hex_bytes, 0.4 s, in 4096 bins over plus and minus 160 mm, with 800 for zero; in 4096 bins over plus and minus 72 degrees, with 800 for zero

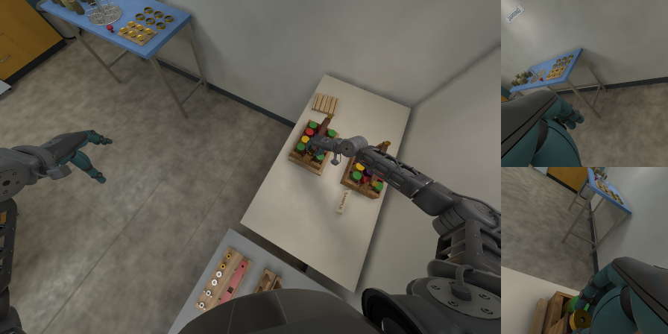R 314 768 360, 0 100 1, -65 -1 76, 18, tips 14 30 124, 24 65 125, 5 63 125, -10 43 56. L -410 432 178, 0 100 0, 18 0 -98, 96, tips 15 12 123, 21 -106 124, 4 -106 125, -13 -107 122. Base. Camera 1722, 0 94 34, 100 0 0

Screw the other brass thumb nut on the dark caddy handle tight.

7F88017F980B800B13F60800800800800800800800800800800800800800800800800800800000800800800800800800800800800800800800800800800
